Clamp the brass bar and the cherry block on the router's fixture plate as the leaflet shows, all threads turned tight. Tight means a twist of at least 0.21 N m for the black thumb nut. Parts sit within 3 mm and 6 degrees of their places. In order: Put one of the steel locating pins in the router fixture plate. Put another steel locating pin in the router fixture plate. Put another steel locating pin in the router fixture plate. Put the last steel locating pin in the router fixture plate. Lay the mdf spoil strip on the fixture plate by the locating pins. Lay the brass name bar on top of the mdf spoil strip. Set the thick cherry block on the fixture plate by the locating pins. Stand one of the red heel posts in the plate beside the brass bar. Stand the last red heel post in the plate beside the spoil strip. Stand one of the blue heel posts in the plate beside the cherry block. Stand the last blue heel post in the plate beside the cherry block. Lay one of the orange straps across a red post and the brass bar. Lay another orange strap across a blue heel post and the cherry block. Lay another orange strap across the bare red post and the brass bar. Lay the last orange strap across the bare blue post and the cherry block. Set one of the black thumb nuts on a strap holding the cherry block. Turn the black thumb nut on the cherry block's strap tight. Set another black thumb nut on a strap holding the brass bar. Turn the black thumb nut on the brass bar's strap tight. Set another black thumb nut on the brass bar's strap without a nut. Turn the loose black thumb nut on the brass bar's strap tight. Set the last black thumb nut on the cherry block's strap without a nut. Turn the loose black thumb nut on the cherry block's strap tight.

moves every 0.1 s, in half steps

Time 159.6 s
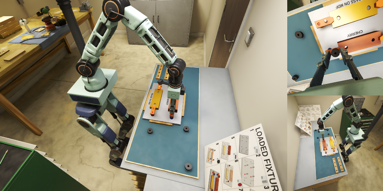C546 R528671391500600500517500599040e469546422

R500500500500384500500
R500500500500382500500
R500500500500380500500
R500500500502384500500
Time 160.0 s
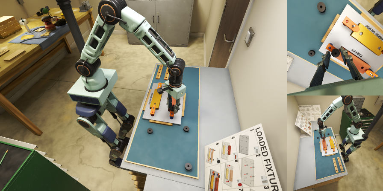C546 R528671391500600499433500575040e466545415

R498500502502382500500
R500500502500384500500e492500475
R500500502500384500500
R500500500502382500500
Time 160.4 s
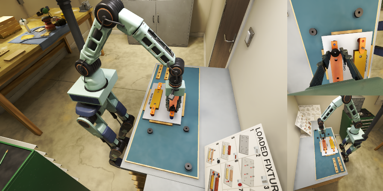C546 R528671391500600499400499496040e464545409

R500500498502380498500
R500500500502384498500
R500500502500382500500
R500500500500384500500e491506471
